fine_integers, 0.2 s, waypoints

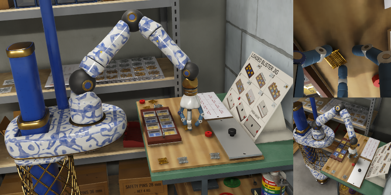R 508 -46 30, -1 0 -100, 64 -77 -1, 41, tips 0 -28 146, 24 14 146, -24 15 146. Base. Camera 195 -1430 766, 8 92 -39, 99 -12 -6
50844,-4557,3003,-29486,-10748,159,4053,0,-2808,14634,2417,1437,14588,-2403,1549,14629,0,0,0

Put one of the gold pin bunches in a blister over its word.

50723,-4507,4320,-29510,-10684,156,3712,0,-2615,14566,2444,1466,14598,-2303,1149,14629,-2,-2,-1
